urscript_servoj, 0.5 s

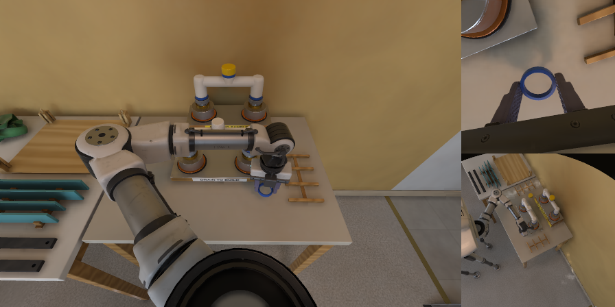R joints -55 94 96 131 -89 -83 105, 598 -66 864, 1 0 -100, -2 -100 0, 49. Torso joints 632. Base. Camera 248 9 1421, 66 8 -75, 11 -99 0
servoj([-0.9543, 1.6380, 1.6758, 2.2847, -1.5487, -1.4435, 1.8304])
rq_move(142)
set_torso([0.632])
set_base([0.000, 0.000, 0.0000])

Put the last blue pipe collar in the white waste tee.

servoj([-1.0465, 1.7570, 1.4099, 2.1814, -1.8104, -1.5964, 2.0060])
rq_move(151)
